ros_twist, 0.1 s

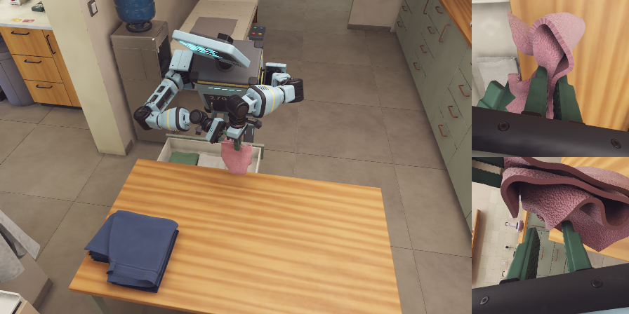R 529 103 1005, 50 85 -17, 35 -38 -86, 27. L 596 140 1046, 0 1 -100, 97 -25 0, 9. Base. Camera 1671 326 2033, -71 -13 -69, -17 98 0

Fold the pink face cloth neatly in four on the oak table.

right_twist: {linear: {x: 0.043, y: 0.018, z: 0.012}, angular: {x: 0.00, y: 0.00, z: 0.00}}
right_gripper: {position: 0.027}
left_twist: {linear: {x: 0.002, y: -0.003, z: 0.002}, angular: {x: 0.00, y: 0.00, z: 0.20}}
left_gripper: {position: 0.005}
cmd_vel: {linear: {x: 0.000, y: 0.000}, angular: {z: 0.00}}
